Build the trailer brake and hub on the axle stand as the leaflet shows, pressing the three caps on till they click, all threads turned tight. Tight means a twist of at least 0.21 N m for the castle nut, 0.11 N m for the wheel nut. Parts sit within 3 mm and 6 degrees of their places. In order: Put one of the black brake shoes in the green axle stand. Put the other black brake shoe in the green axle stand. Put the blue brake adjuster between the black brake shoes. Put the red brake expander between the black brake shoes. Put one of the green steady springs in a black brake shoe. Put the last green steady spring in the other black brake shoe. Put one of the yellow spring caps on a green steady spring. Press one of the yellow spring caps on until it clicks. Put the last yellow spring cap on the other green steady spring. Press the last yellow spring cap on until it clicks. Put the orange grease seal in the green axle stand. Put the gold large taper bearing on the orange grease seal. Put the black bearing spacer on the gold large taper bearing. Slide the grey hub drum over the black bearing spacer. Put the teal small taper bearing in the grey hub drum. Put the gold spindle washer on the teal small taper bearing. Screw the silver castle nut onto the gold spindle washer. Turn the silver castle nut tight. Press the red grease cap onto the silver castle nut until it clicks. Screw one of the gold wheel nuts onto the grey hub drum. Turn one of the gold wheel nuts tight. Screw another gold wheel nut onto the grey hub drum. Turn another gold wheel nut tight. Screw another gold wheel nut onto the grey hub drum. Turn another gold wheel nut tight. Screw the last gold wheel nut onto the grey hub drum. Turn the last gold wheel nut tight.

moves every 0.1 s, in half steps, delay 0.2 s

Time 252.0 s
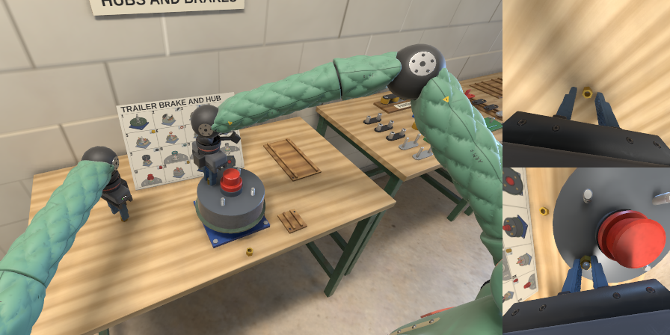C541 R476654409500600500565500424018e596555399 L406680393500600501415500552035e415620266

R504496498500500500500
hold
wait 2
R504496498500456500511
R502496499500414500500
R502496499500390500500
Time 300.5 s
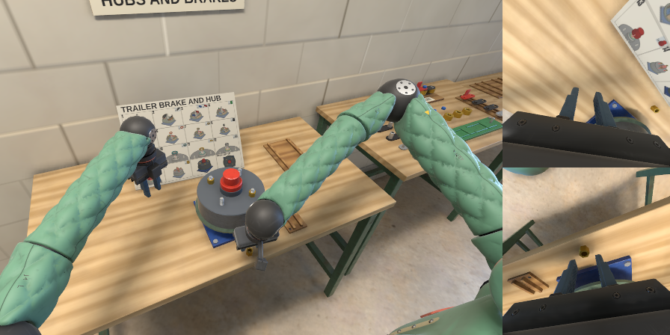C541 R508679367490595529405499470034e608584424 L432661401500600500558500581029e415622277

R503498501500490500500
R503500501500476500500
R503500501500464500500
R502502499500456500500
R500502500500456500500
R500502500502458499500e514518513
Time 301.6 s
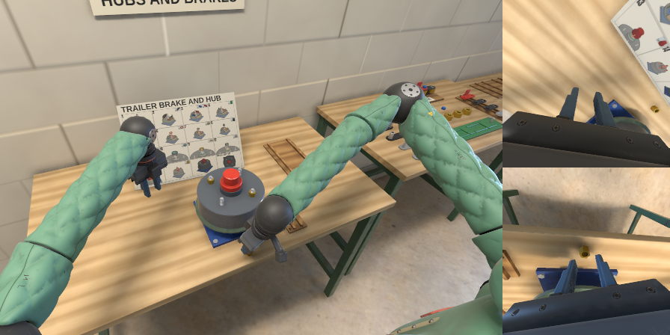C541 R508681368477595521432500427034e615589429 L432661401500600500558500581029e415622277

R502516499
R504506498
R504502498500500500465
hold
hold
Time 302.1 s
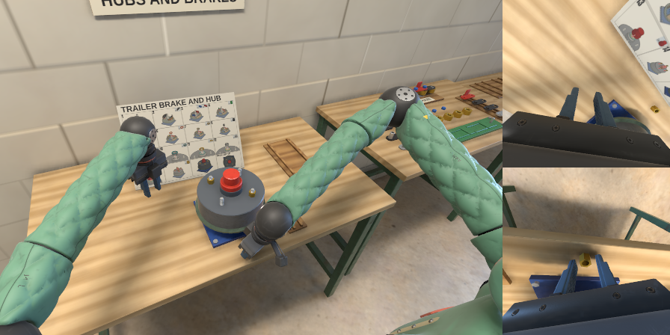C541 R508686367477595521432500426034e614592429 L432661401500600500558500581029e415622277

hold
hold
hold
R502492499
R502476499e501490497
R502452499
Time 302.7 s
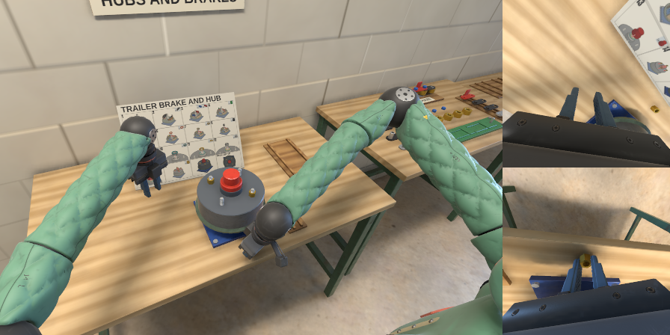C541 R508686367477595520432500426018e614592429 L432661401500600500558500581029e415622277

R503422501500496500500
R502402506500494500500
R501392513500492500500
R499390522500492500500
R495394533500490500500e533468497
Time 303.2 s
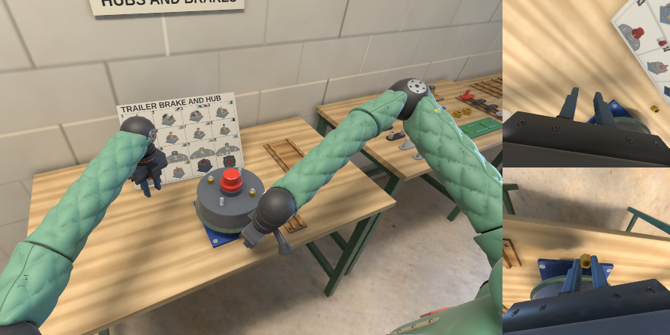C541 R508669368477595520435500424018e621582428 L432660401500600500558500581029e415622277

R491394545500490500500
R490404559500490500500
R489416570500490500500
R486430584500490500500
R483442592501490502500e520512511
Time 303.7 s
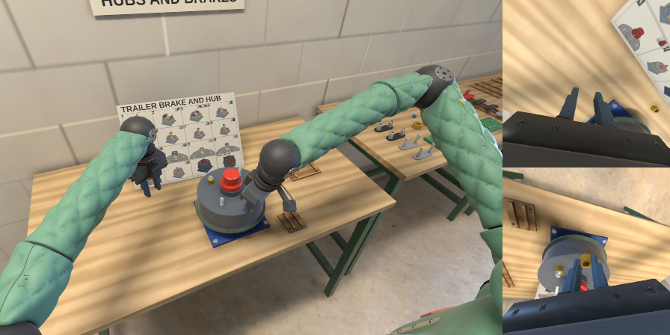C541 R505642380475595517442500419018e632575428 L432661401500600500558500581029e415622277

R482460599503490501500e512520512
R481476604502490499500e504530514
R480500606500490500500e499542518
R481520597501492502500
R488544573503494501500
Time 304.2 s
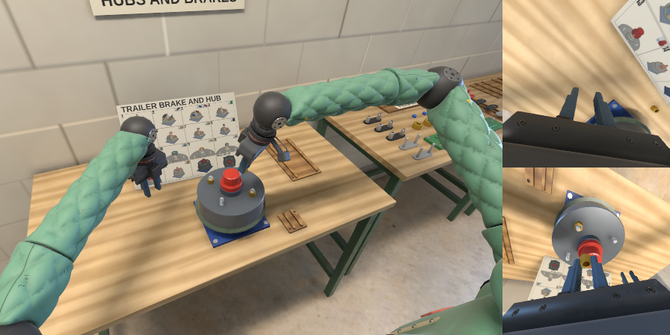C541 R500632406474596515450500413018e637579431 L432661401500600500558500581029e415622277

R494558542503496501500
R497550519
R502532504500498500500
R503516497
R503506497
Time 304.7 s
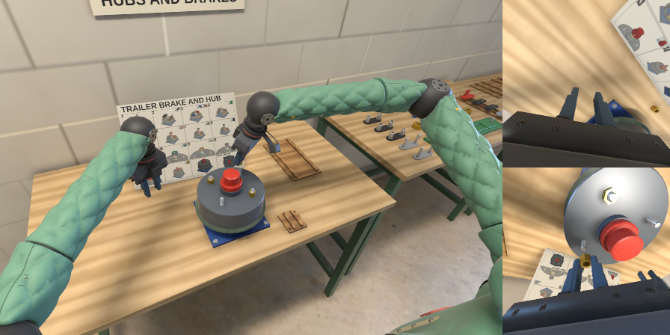C541 R497644421473595514454500411018e637588435 L432661401500600500558500581029e415622277

hold
hold
hold
R504496498
R506498499
R508500499
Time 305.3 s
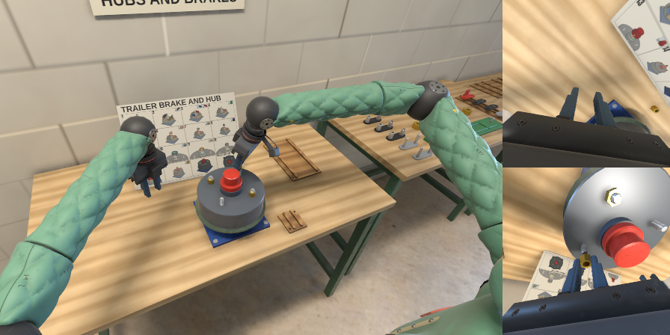C541 R497646421473595514454500411018e637589435 L432661401500600500558500581029e415622277

R506504498
R504506498
R504508498
R504508498
R502508499
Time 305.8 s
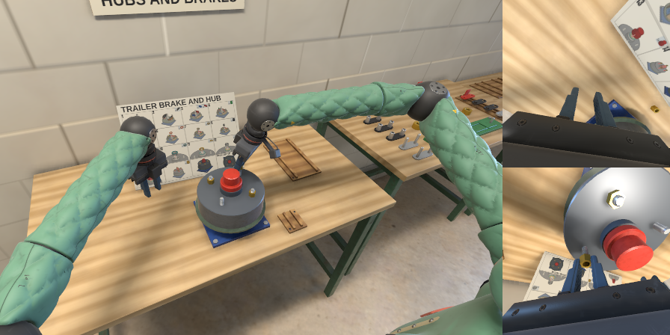C541 R498648421473595514454500411018e638590435 L432661401500600500558500581029e415622277

R502508499
R504510498
R504510498
R502508499
R502508499
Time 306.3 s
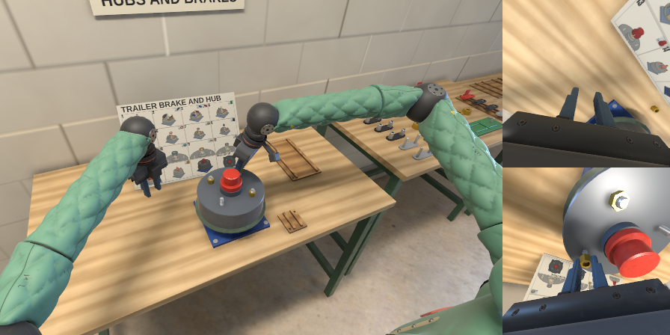C541 R498651421473595514454500411018e637592436 L432661401500600500558500581029e415622277

R504508498e489508500
R504506498
hold
hold
hold
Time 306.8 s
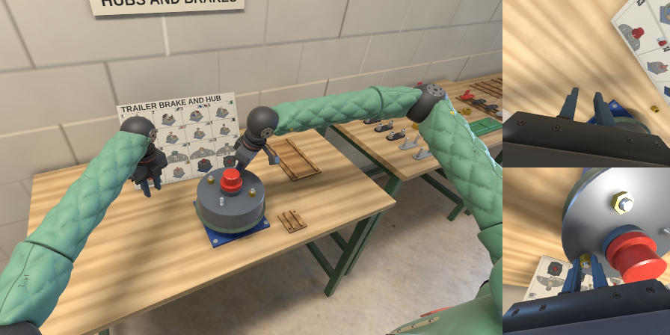C541 R498653420473595514454500411018e637592436 L432661401500600500558500581029e415622277

R502500499500500500511
hold
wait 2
R504496498499500498500
R504496498497500493500
R504496498494500485500
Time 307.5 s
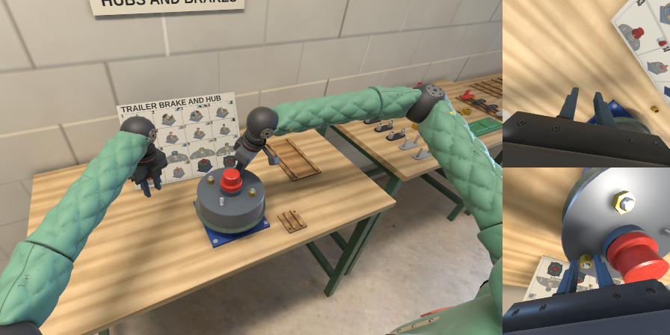C541 R498653421473595514454500411029e637592436 L432661401500600500558500581029e415622277

R503498497488500477500
R503498497486500473500
R506498498487500475500
R506496498489500481500
R506496498494500487500
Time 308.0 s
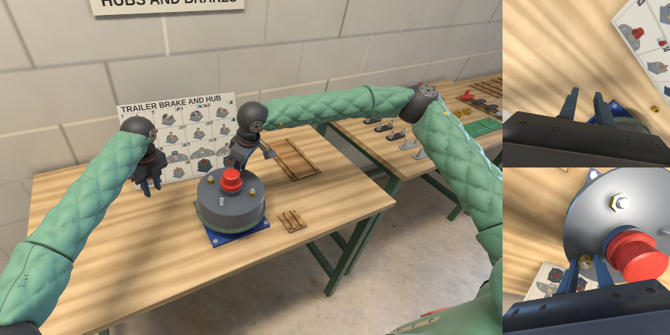C541 R498653420491599505454500411029e628592434 L432661401500600500558500581029e415622277

R504496498497500493500
hold
hold
hold
R504496498500500500471
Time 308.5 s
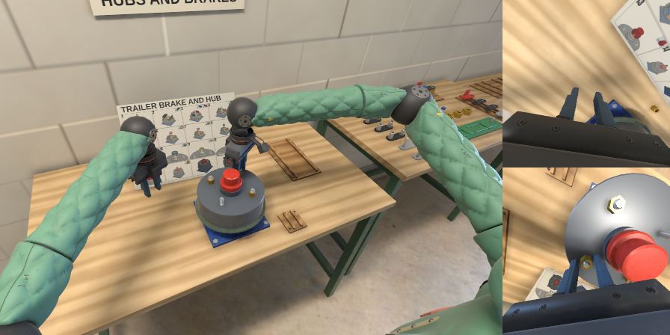C541 R499653420499600500454500411029e625592433 L432661401500600500558500581029e415622277

hold
hold
hold
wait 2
R502498499500548500500
R502498499500594500500e484482489
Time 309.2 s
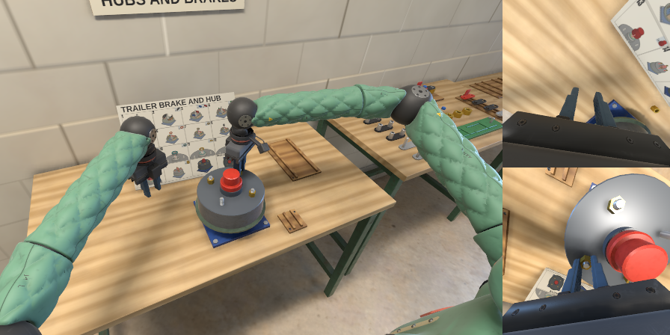C541 R499653420499600500455500411018e625592433 L432661401500600500558500581029e415622277

R502498499501616502500
R502498499499618503500e486474487
R502498499498616501500
R499498498499618503500
R499498498499618503500e484474483
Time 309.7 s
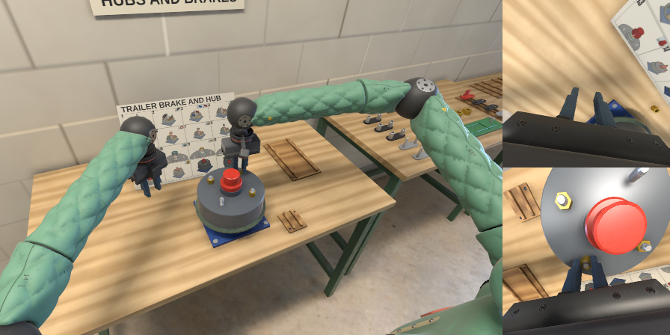C541 R499653420500600501401500487018e625584430 L432660401500600500558500581029e415621277

R499498498499614503500
R499498498499616503500e483470481
R499498498499616503500
R499498498499616503500e482468477
R497498499499616503500
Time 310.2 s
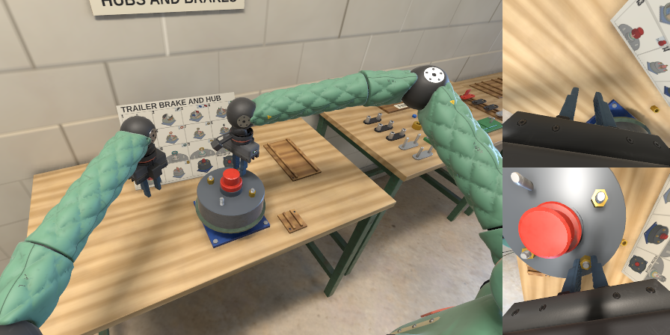C541 R499653420500600500441500581018e623573425 L432660401500600500558500581029e415621277

R497498499502618504500
R497498499502620504500e476464469
R499498498499622503500
R499498498501622502500e470458461
R500498500501620502500
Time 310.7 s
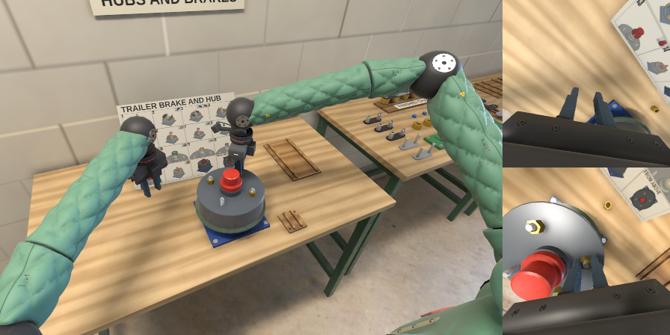C541 R498653420500600500554500584018e620561416 L432661401500600500558500581029e415622277

R500498500501624502500e464458452
R500498500501624502500
R500498500501624502500
R500498500501624502500e453462442
R500498500501624502500
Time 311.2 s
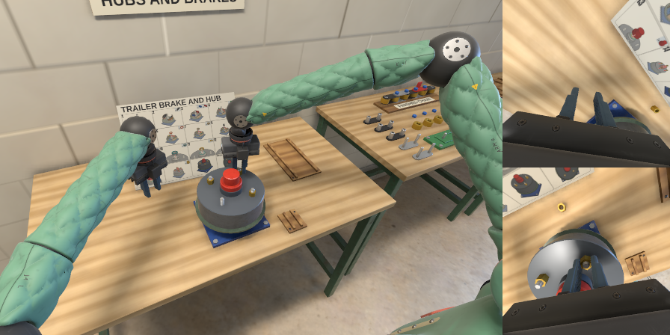C541 R498653420500600500600500499018e614547403 L432661401500600500558500581029e415622277

R500498500501624502500
R500498500501620502500
R500498500501600502500
R500498500501552502500
hold
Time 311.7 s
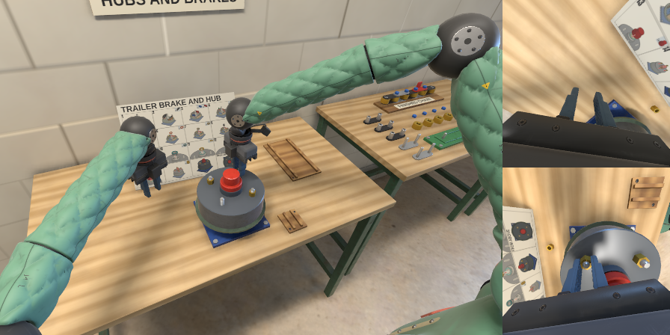C541 R498654420500600500548500412018e605536386 L432661401500600500558500581029e415621277

hold
hold
R504496498500500500500
hold
hold
hold
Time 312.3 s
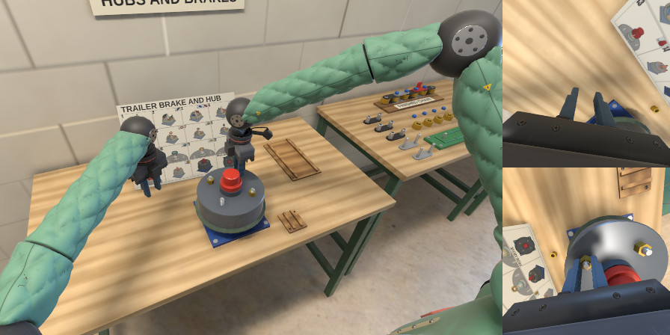C541 R498654420500600500541500409018e604535384 L432661401500600500558500581029e415621277

R501498497501458502511e523554579
R499498498501414502500e544580618
R501498502501390502500
R502496499502382499500
R502496495502380499500
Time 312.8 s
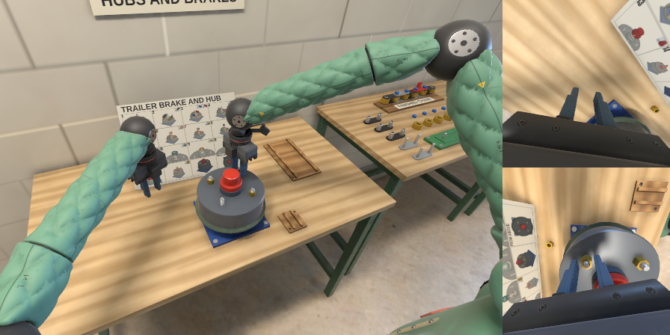C541 R498654421499600500581501441029e613545400 L432661402500600500558500581029e415621277

R500496496500376500500
R502498499500378500500
R504500500500380500500
R504498500502376499500e502566545
R502496499502380499500
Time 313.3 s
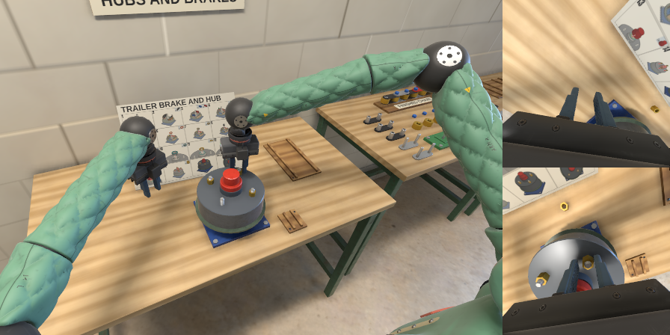C541 R498654420499600500588500547029e620560416 L432661401500600500558500581029e415621277

R501496497500378500500
R503498497500382500500e497560534
R504498498500384500500
R504496498502384499500
R502498499502382499500e492556523
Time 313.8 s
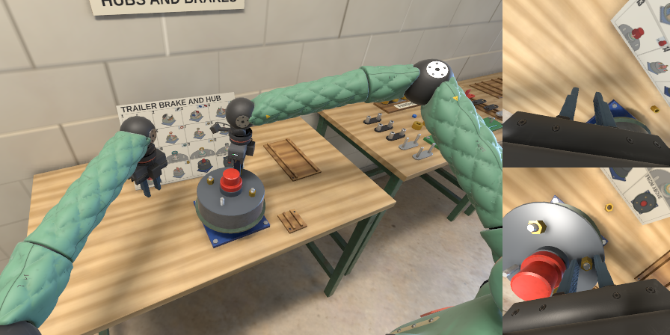C541 R498653420500600500500500600029e623572424 L432660401500600500558500581029e415621277

R502498499500382500500
R502498499500384500500e491552519
R504496498500382500500
R504496498502382499500
R504498498502382499500e488546514
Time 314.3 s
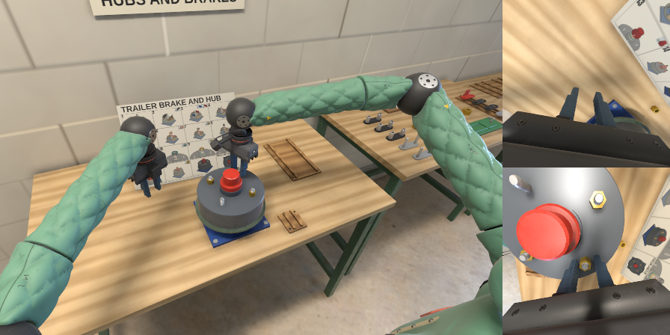C541 R498654420499600500412499548029e624583430 L432661401500600500558500581029e415621277

R502498499502382499500
R501496497500384500500
R503498497500388500500e487542510
R502498499502392499500
R502496499502416499471
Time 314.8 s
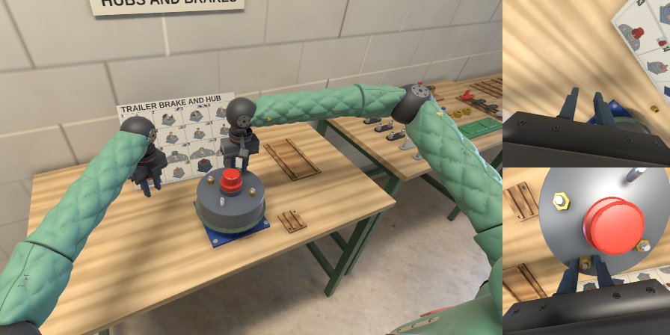C541 R498654420499600500416499446029e625593433 L432661401500600500558500581029e415621277

R504498498500454500500
hold
hold
R501496497
hold
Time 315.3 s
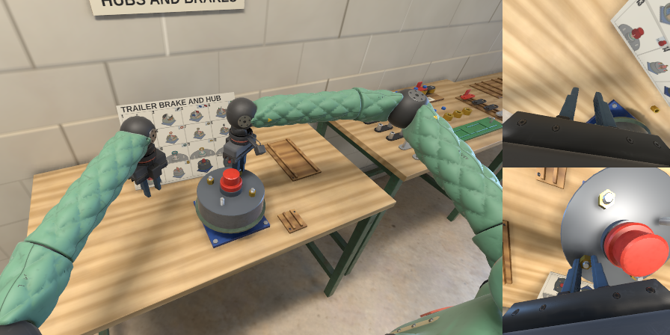C541 R498654420499600500443500418018e625596434 L432661401500600500558500581029e415621277

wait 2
R501496497500542500500
R501496497500586500500e490484491
R501496497499610503500
R501496497499616503500e486476488
R501496497498620501500
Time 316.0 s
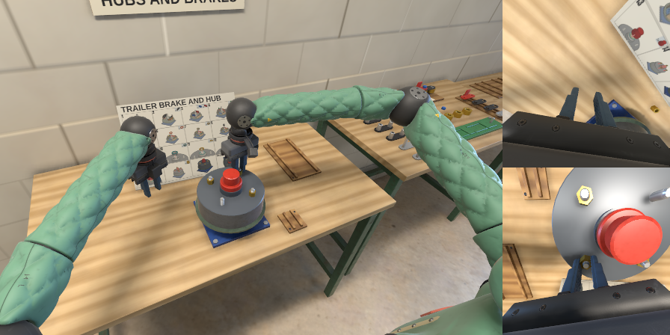C541 R498654421499600501411500455018e625592433 L432660401500600500558500581029e415621277

R500496496499618503500
R498496496499620503500e486476487
R498496496499620503500
R498496496499618503500e484472483
R498496496499618503500
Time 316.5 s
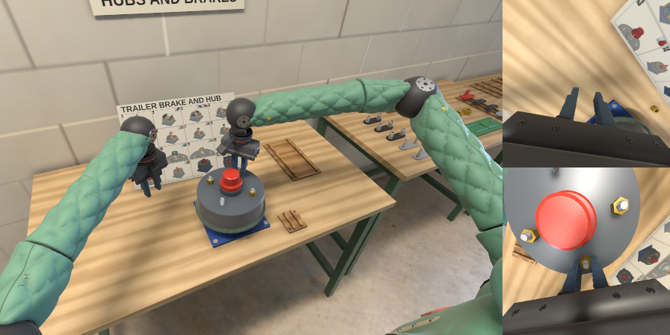C541 R498654421500600501418500557018e624582429 L432660401500600500558500581029e415621277

R498496496500618504500
R499496498500618504500e485468480
R499496498499618503500
R499496498499616503500
R499496498499618503500e479464472
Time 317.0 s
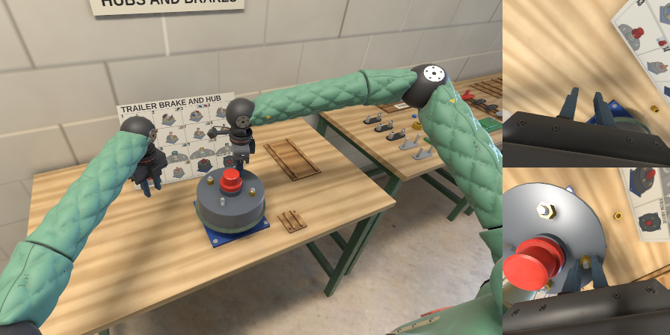C541 R498654420500600500511500599018e623571424 L432660401500600500558500581029e415621277

R499496498501622502500
R500496500501622502500
R500496500501624502500
R502496499501622502500e468458457
R503496501501626502500
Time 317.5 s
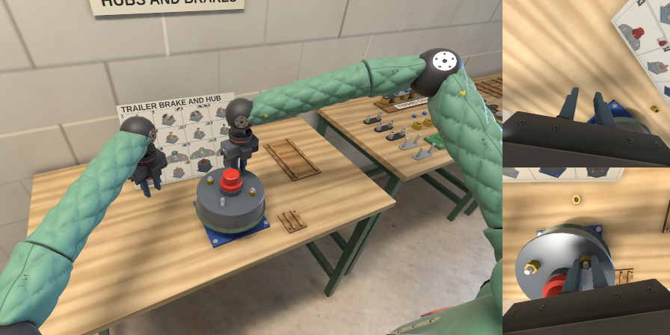C541 R498654420500600500593500537018e619559415 L432661401500600500558500581029e415621277

R503496501501624502500
R503496501501626502500
R504496500501624502500e455460441
R504496500501624502500
R504496500500618500500
